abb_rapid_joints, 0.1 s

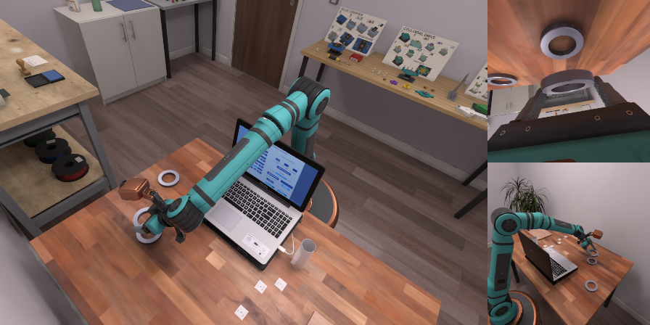R joints 20 12 103 -55 58 98, 709 -404 111, 0 -74 -67, 100 0 0, 90. Base. Camera 1045 27 916, -66 -23 -71, -42 90 11
MoveAbsJ [20.2,12.5,103.1,-54.8,58.5,97.7], vmax, fine, tool0;
g_MoveTo 90.1;
Set_base [0.0,0.0,0.0];

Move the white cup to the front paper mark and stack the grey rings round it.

MoveAbsJ [18.2,9.6,102.2,-52.9,62.2,95.3], vmax, fine, tool0;
g_MoveTo 82.0;
